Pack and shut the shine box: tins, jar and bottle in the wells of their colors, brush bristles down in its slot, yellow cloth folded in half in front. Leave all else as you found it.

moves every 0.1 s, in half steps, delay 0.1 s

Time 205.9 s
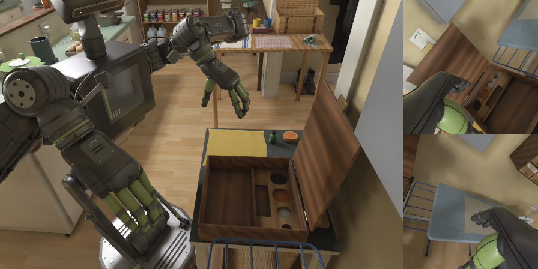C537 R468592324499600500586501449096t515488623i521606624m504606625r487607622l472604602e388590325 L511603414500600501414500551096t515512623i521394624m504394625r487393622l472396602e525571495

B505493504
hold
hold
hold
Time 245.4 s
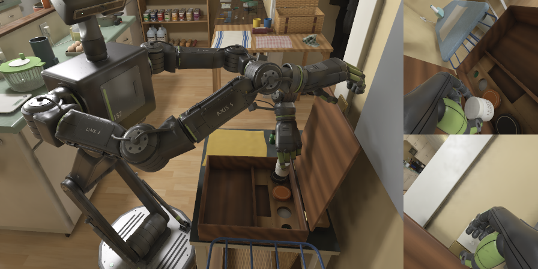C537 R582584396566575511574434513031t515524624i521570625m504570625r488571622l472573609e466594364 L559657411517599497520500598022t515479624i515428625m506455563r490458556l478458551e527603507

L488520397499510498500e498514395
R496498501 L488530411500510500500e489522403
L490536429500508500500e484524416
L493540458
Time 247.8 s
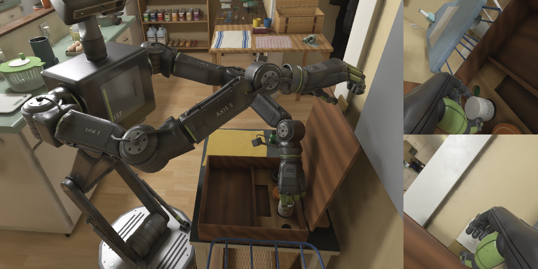C537 R582585396566575511574434513031t515524624i521570625m504570625r488571622l472573609e466594364 L558673387517598495528500596022t516479624i515428625m506455563r490457556l478458551e525612477

L496506501
L497506499
L497506499
L497504499
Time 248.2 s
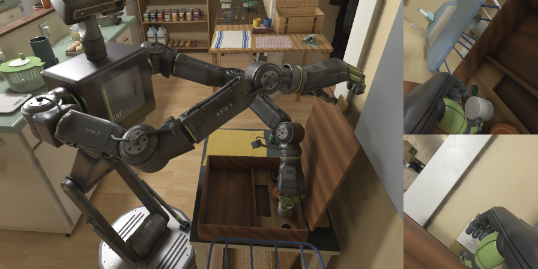C537 R582584396566575511574433513031t515524624i521570625m504570625r488571622l472573609e466594364 L558675386517598495528500596022t516479624i515428625m506455563r490457556l478458551e524613477

L496504501
L496502501
hold
hold
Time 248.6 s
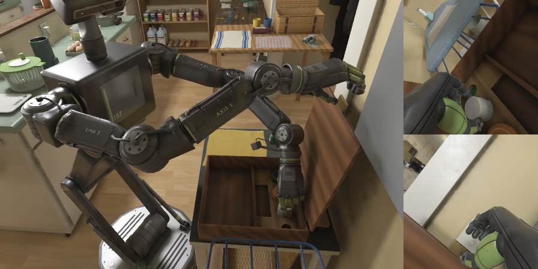C537 R582584396566575511574433513031t515524624i521570625m504570625r488571622l472573609e466594364 L558676386517598495528500596022t516479624i515428625m506455563r490457556l478458551e524614476

hold
Lt500491499i501509499
Lt500501500i500501500
Lt500502500i500498500
Lt500504500i500496500
Lt500503500i500496500
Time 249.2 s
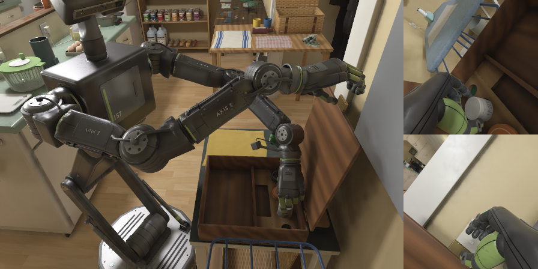C537 R582584396566575511574433513031t515524624i521570625m504570625r488571622l472573609e466594364 L558676386517598495528500596025t516481625i515426626m506455563r490457556l478458551e524614476

Lt500503500i500498500m500500501r500500501
Li500499500m500501505r500501502l500501501
Lm500502507r500502506l501502505
R487490502 L495484503m500501507r500501504l500502504
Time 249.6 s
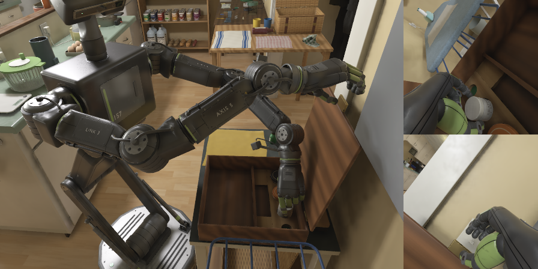C537 R582584396566575511574433513031t515524624i521570625m504570625r488571622l472573609e466594364 L558676386517598495528500596030t516484625i515423625m506456565r490458557l478458551e524614476

R468478503 L494462509t499500500m500500506r500501506l501501506
R440470505 L488448532r500501505
R412472509e467508445 L476446565l501500504e518470582
R397478512 L466454589r500500502e515466604
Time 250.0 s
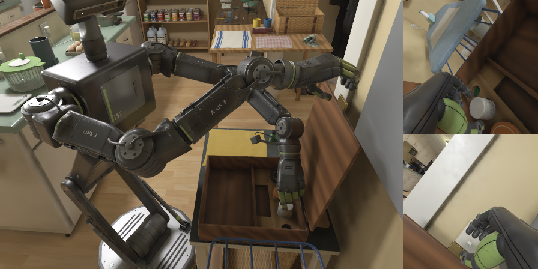C537 R576581396566575511574433512031t515524624i521570625m504570625r488571622l472573609e464595359 L557670389517598495528500596029t515484625i515423625m506457573r490460564l479461558e526611482

R393486513500500500500 L465462597m500500501
R407494510 L464470600
R431500506 L464472600i500499500
R456502503 L465474601
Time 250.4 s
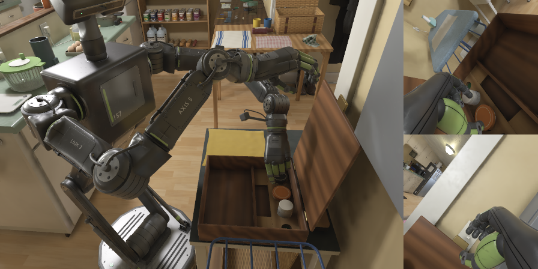C537 R555578399567574510573433512031t515524624i521570625m504570625r488571622l472573609e455598348 L550661410517598495527500596029t515484625i515423625m506457574r490460566l479460560e527605506

L464480600
L468490587
R497498499 L477500562
L487504533
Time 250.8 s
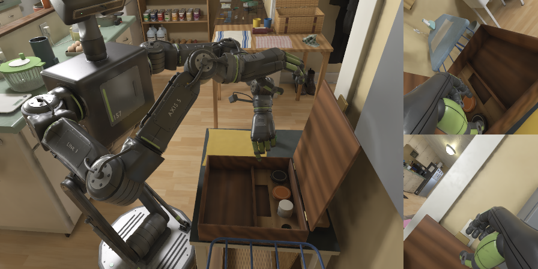C537 R549578399566574511573433512031t515524624i521570625m504570625r488571622l472573609e453599345 L543657431517598495527500596030t515484625i515422625m506457574r490460566l479460560e521603527

hold
L497500499
L497498499
hold
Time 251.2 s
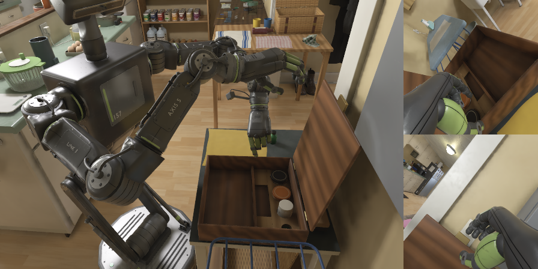C537 R549578399566574511573433512031t515524624i521570625m504570625r488571622l472573609e453599345 L542658435517598495528500596030t515484625i515422625m506457574r490460566l479460560e519603531

B502497500
B508487499
B516475499
B524463498
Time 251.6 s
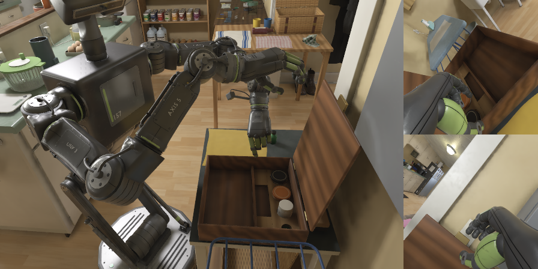C537 R549578399566574510573433513031t515524624i521570625m504570625r488571622l472573609e453599343 L542658434517598494528501596030t515484625i515422625m506457574r490460566l479460560e519603528

B529455498
B530452498
B529455498
B524463498
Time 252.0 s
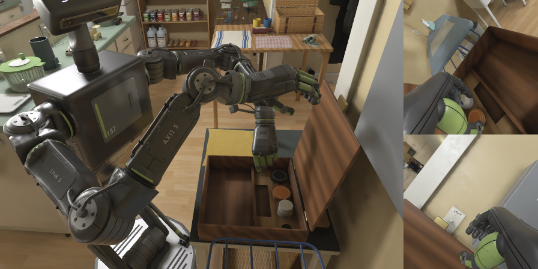C537 R550579373566574511574433511031t515524624i521570625m504570625r488571622l472573609e453599320 L542658409517599495528500596030t515484625i515422625m506457574r490460566l479460560e521603505

B517473499
B508487500
hold
hold
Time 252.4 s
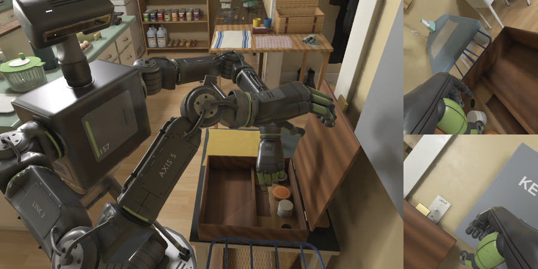C537 R550579358566574511574433511031t515524624i521570625m504570625r488571622l472573609e454599306 L543658394517599496528500596030t515484625i515422625m506457574r490460566l479460560e521602492

hold
hold
hold
hold
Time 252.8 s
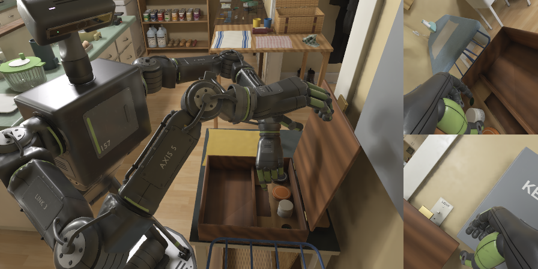C537 R551578361566574510574433512031t515524624i521570625m504570625r488571622l472573609e454599307 L543658397517598495528500596030t515484625i515422625m506457574r490460566l479460560e521603492

hold
hold
hold
L498496504t500498500i500501500
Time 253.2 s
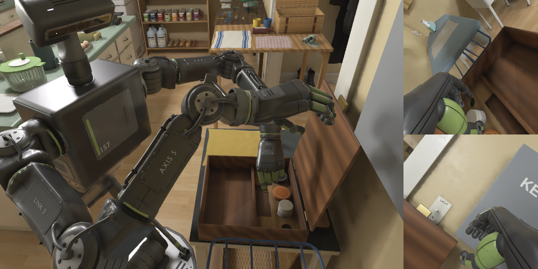C537 R551578359566574510574433511031t515524624i521570625m504570625r488571622l472573609e454599307 L543658396517598495528500596030t515484625i515422625m506457574r490460566l479460560e522603492

L503490522499504498500t500495500i500505500
L509486545497508495500t500495500
L516488574496512491500t500495500i500505500
L523494593495516489500t500496499i500504499
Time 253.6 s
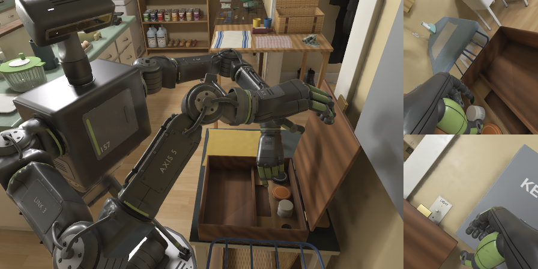C537 R551578359566574510574433511031t515524624i521570625m504570625r488571622l472573609e454599307 L544657401518598493531501595024t515481625i515426625m506457574r490460566l479460560e519602496

L524498602493518490500t500500499i500501500
L525502604493518490500t500495499i500506499m500500499r500500499l500500499
L524502600495518489500t500502500i500499500m500499500r500500501l500501500
L524504600495518489500t500496500i500504499m500500499r500500499l500500499
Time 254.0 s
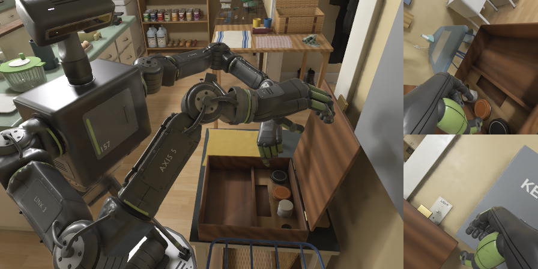C537 R551578360566574510574433512031t515524624i521570625m504570625r488571622l472573609e454599307 L550657422524596486543503590019t515477624i515429625m507457574r490460566l479460559e509600510

L524504600495518489500t500502501i500498501m500500501r500500501l500500501
L525504604495518489500
L526502601495518489500
L526504601495518489500
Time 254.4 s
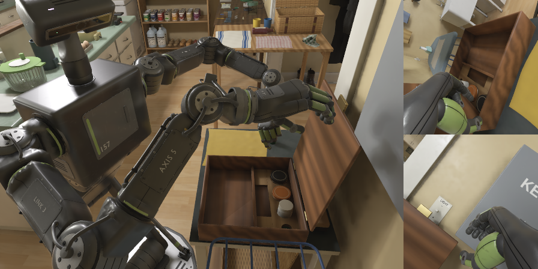C537 R551578360566574510574433512031t515524624i521570625m504570625r488571622l472573609e454599307 L556658444529593478555503584019t515477624i515429626m507457574r490460566l478461560e500598518

L526506601495518489500
L526506601495516489500
L523510598495516489500
L522516592495516489500
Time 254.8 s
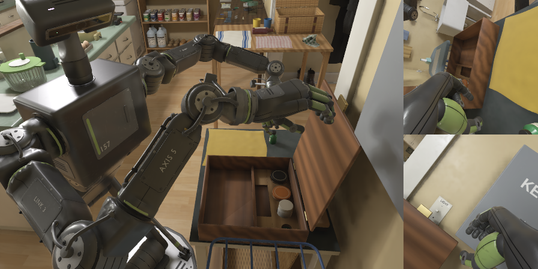C537 R551578360566574510574433512031t515524624i521570625m504570625r488571622l472573609e454599307 L563659466533589470565502576020t515478625i515429626m507457575r490460566l478461560e497596520

L515522565497512492500
L508524536499506496500
L501514512
L498504501
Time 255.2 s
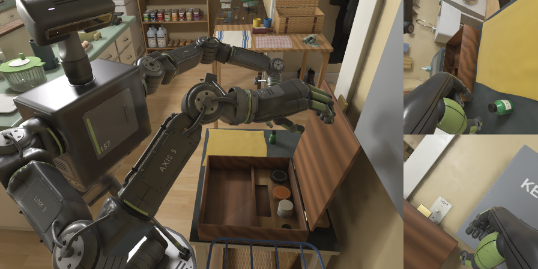C537 R551578360566574510574433512031t515524624i521570625m504570625r488571622l472573609e454599307 L567664481535586463571501570020t515478625i515429626m507457575r490460566l478461560e499598519

hold
hold
hold
R497498499 L497496499
hold
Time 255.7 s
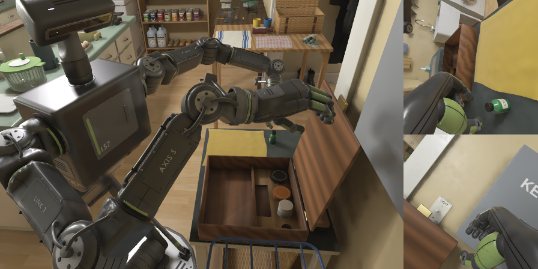C537 R551578360566574510574433512031t515524624i521570625m504570625r488571622l472573609e454599307 L567665481535586464571500570020t515478625i515429626m507457575r490460566l478461560e500599519

hold
L498496497
hold
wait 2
L497520499502502499500t500499500i500501500
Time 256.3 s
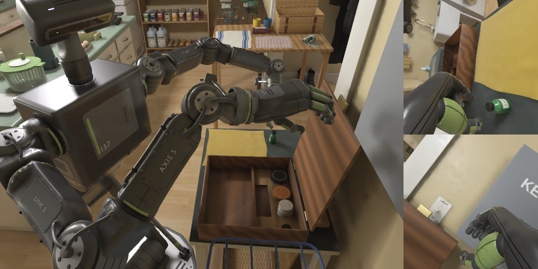C537 R551578360566574510574433512031t515524624i521570625m504570625r488571622l472573609e454599307 L567665481535586464571500570020t515478625i515429626m507457575r490460566l478461560e500599519

L497542499
L497546499
L497538499e514510488
L497520499500500500500
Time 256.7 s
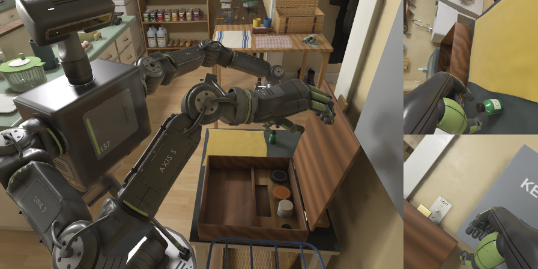C537 R551578360566574510574433512031t515524624i521570625m504570625r488571622l472573609e454599307 L567672481535587464572500569019t515477625i516429626m507457575r490460566l478461560e501601517

hold
hold
Lt500494500i500506500
hold
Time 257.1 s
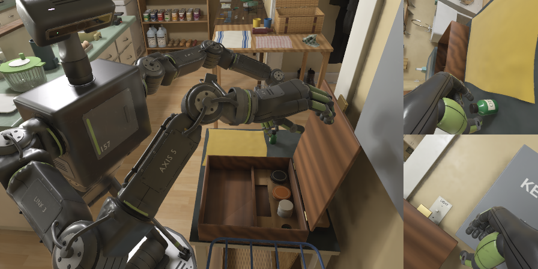C537 R551578360566574510574433512031t515524624i521570625m504570625r488571622l472573609e454599307 L567675481535587464572500569018t515477625i516429626m507457575r490460566l478461560e502601516

Lt500495500i500507500
Lt500495500i500507500
Lt500496500i500507500
Lt500495500i501507500
